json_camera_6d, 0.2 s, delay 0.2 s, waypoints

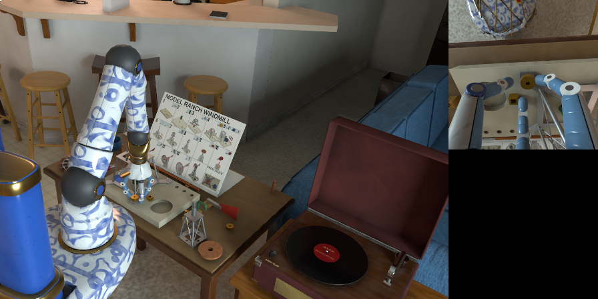R -307 165 1540, -10 86 50, -35 -50 79, 42, tips 0 -27 146, 29 15 147, -24 13 146. Base. Camera 1009, 8 -86 -51
{"arm": {"position": [-0.307, 0.165, 1.540], "rotation": [-0.934, 0.098, -0.345, -0.345, -0.502, 0.793], "gripper": 0.042, "thumb": [0.000, -0.027, 0.146], "index": [0.029, 0.015, 0.147], "middle": [-0.024, 0.013, 0.146]}, "base": [0.000, 0.000, 0.000]}

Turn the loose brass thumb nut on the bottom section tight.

{"arm": {"position": [-0.321, 0.168, 1.535], "rotation": [-0.934, 0.101, -0.343, -0.345, -0.503, 0.792], "gripper": 0.039, "thumb": [0.000, -0.028, 0.146], "index": [0.024, 0.014, 0.147], "middle": [-0.024, 0.014, 0.146]}, "base": [0.000, 0.000, 0.000]}
